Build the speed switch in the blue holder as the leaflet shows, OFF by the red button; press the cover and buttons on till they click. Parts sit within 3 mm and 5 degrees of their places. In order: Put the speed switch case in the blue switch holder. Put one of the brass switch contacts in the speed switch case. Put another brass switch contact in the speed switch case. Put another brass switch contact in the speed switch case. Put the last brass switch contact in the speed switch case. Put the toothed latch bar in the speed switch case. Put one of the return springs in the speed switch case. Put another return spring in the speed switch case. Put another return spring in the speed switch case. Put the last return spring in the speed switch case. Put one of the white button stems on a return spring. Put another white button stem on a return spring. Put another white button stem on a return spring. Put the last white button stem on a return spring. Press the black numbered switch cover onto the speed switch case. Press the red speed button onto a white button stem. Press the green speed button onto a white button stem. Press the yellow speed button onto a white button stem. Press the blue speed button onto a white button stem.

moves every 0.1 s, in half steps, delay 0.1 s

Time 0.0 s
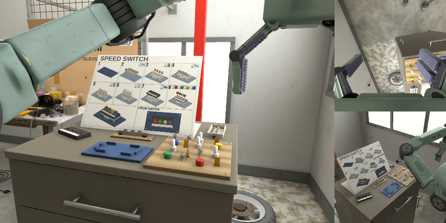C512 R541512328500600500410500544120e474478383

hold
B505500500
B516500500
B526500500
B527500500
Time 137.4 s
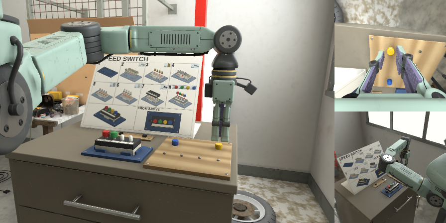C512 R537550407500600500481500402028e446491406

R498524502
R500524502
R500516500
R500508498
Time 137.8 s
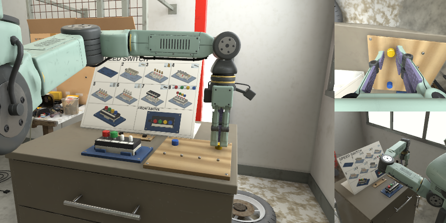C512 R536553407500600500481500402028e446492406

R500504500
hold
R500502500500500500480
hold
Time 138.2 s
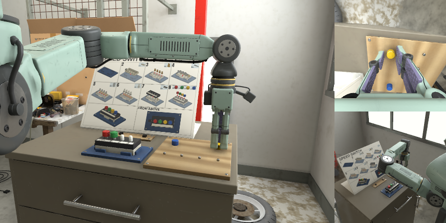C512 R536555407500600500481500402028e446493406

R500500500
hold
hold
hold
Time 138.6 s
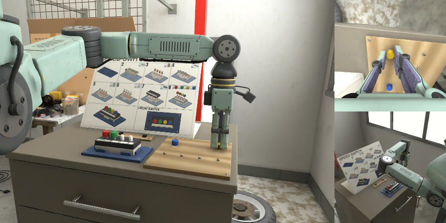C512 R536555407500600500481500402019e446493406

hold
hold
hold
hold
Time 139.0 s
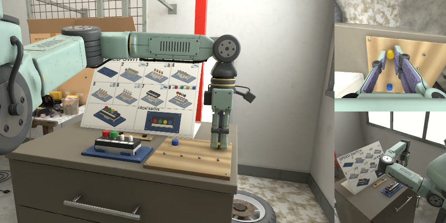C512 R536555407500600500481500402018e446493406

R498490500
R492478500
R472458498
R450444496
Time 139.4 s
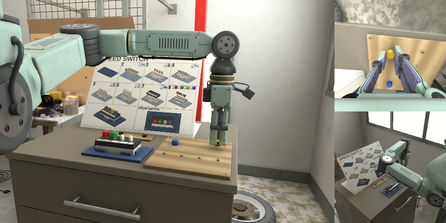C512 R535552407500600500481500402018e445492406

R422446494
R397456493
R383474492
R379490491
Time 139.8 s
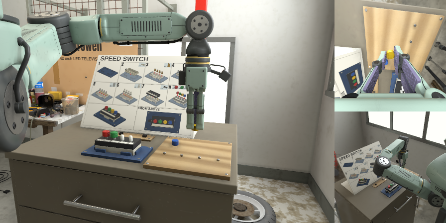C512 R516541406501600501481501402018e428486404

R377498493
R375500492e384518460
R377500491
R385502492
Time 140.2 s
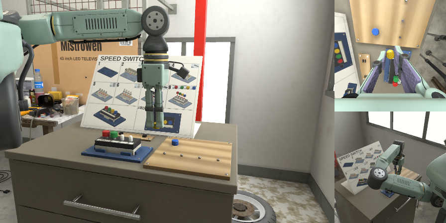C512 R489540404501600501481501402018e402487396

R407504493
R432508494
R460512498
R484516501
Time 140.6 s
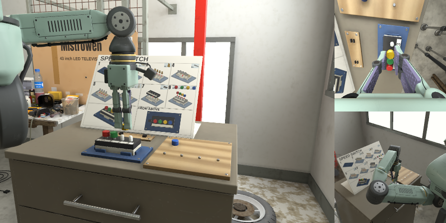C512 R471541403501600500481501402018e383491386

R494512501
hold
hold
hold
R502502500
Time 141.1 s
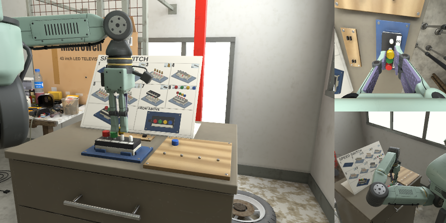C512 R470543403500600500481500402018e381492385

R502506500
R500510500
R500512500
R500512500
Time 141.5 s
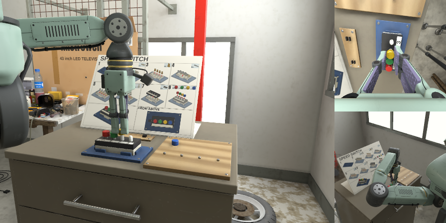C512 R470544403500600500481500402018e382493385

R500510500
R500510500
R500510500
R500508500
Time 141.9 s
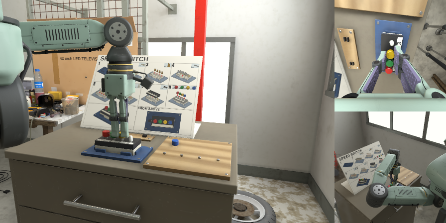C512 R470547403500600500481500402018e381494385

hold
R500508500
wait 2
R500504500
R500502500500500500510
R500500500
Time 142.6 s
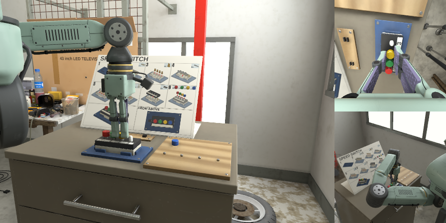C512 R470547403500600500481500402018e381494385

hold
hold
R500500500
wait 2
R500492500
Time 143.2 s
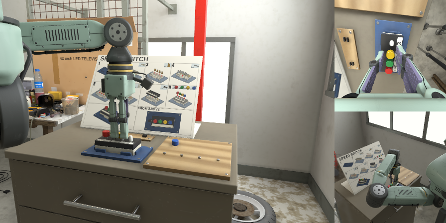C512 R470547403500600500481500402028e381494385

R502482500
R506474501
R514472503
R532480511
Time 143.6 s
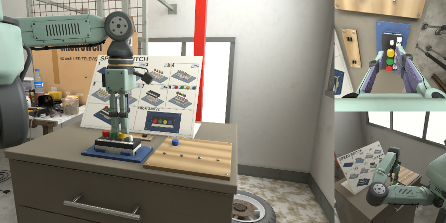C512 R471543403500600500481500402028e382493385

R554492517
R577498522
R594500528500500500500
R600510531
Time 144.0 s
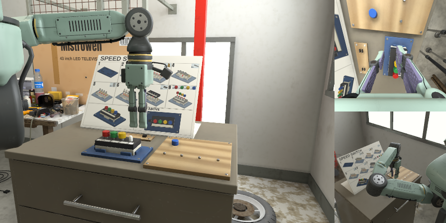C512 R484541407500600500481500402028e393489392

R598520529
R579532523
R556538516
R531532510
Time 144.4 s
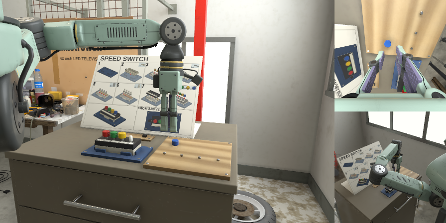C512 R503546413499600499481499402028e413489401

R513522505
hold
R500502500
hold
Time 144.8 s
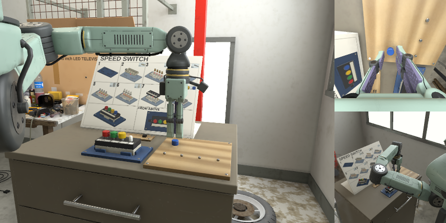C512 R506550413500600500481500402028e417492403

hold
R498514500
R498526500
R498524502
R498518500
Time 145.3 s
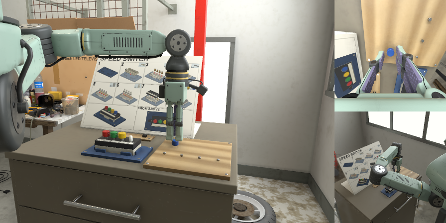C512 R506553413500600500481500402028e416493403

R500510500
hold
R500500500
R500500500500500500481
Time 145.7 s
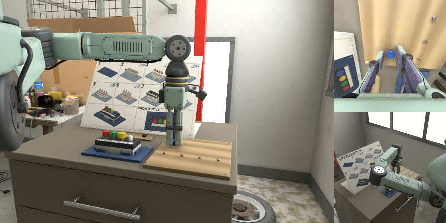C512 R506555414500600500481500402028e416494404

hold
hold
hold
hold
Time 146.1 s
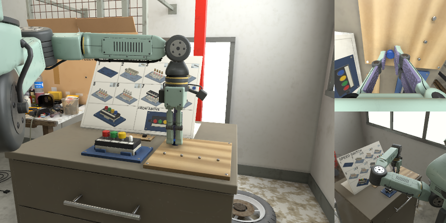C512 R506555414500600500481500402019e416494404

hold
hold
hold
hold
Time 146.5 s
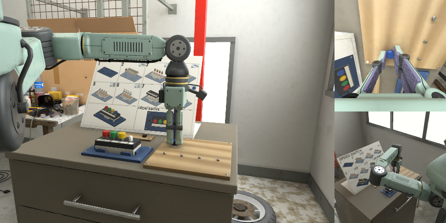C512 R506555414500600500481500402018e416494404

hold
R498492500
R495482497
R481464492
R462450484
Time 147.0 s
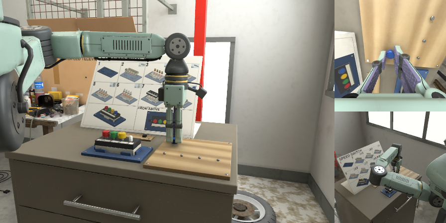C512 R506553413500600500481500402018e415493403

R440448475
R421452467
R412468463
R412484463
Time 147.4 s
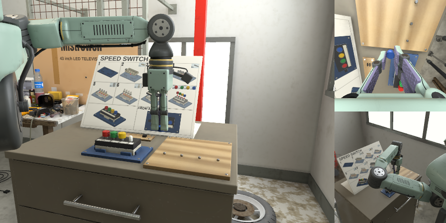C512 R493542408501600501481501402018e403488397

R427498468
R447508479
R472514488
R489514496
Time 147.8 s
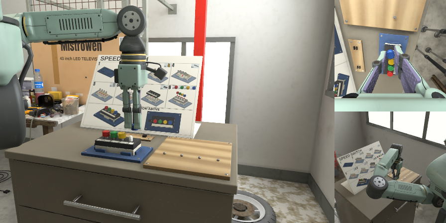C512 R477541402501600500481501402018e388489389

R496510499
R498504500
hold
hold
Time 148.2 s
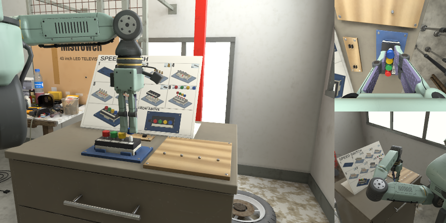C512 R476543401500600500481500402018e387490388

hold
R500504500
R500510500
R500512500
R500512500
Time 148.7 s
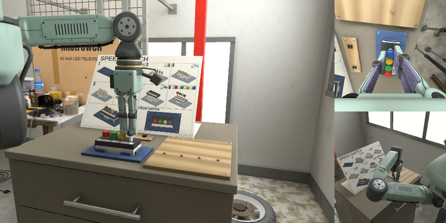C512 R476544401500600500481500402018e386491388

R500510500
R500510500
R500508500
R500508500
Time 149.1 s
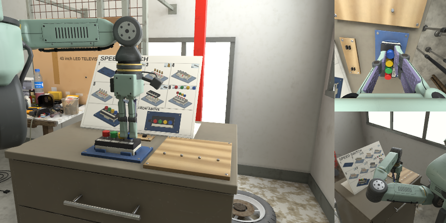C512 R476546401500600500481500402018e386492388

R500510500
hold
R500508500
hold
hold
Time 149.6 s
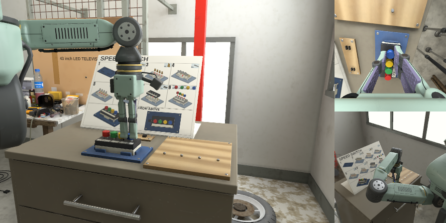C512 R476547401500600500481500402018e386492388

R500504500
R500502500500500500510
R500502500
hold
hold
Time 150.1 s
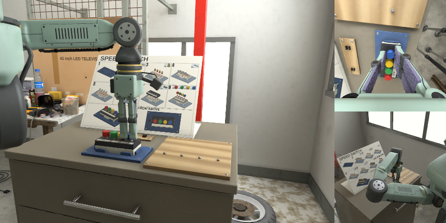C512 R476547401500600500481500402025e386492388

hold
hold
R500488500
R500476500
R500456500
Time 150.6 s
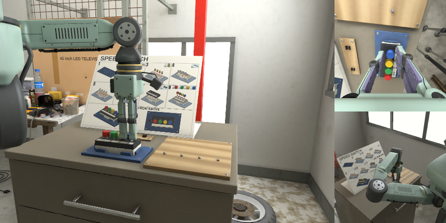C512 R476547401500600500481500402028e386492388

R500436500500500500532
R500422500
R498418498
R490426490
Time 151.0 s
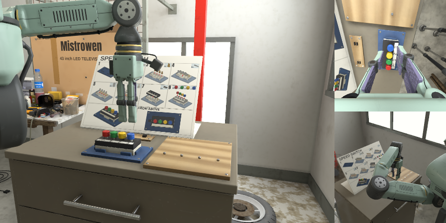C512 R476535401501600500481500402031e387486387

R476444479
R464468468
R460490465
R472504476
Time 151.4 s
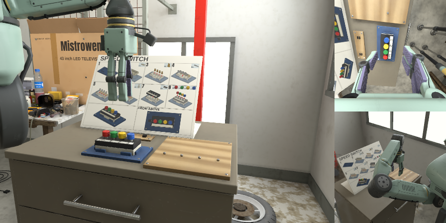C512 R471520397501600501481501402060e384481382

R486512487
R497510495
hold
hold
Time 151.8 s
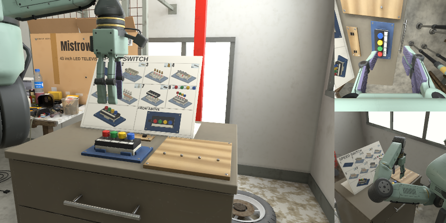C512 R467522393501600500481501402060e380483379

hold
hold
hold
hold
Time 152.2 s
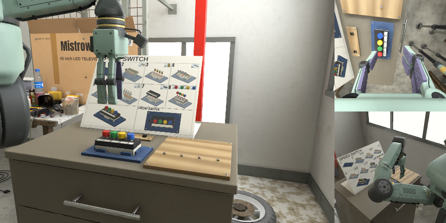C512 R467522393500600500481500402060e380483379

hold
hold
hold
hold
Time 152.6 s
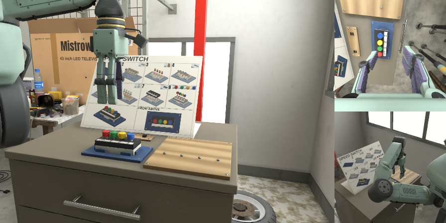C512 R467522393500600500481500402060e380483379

done
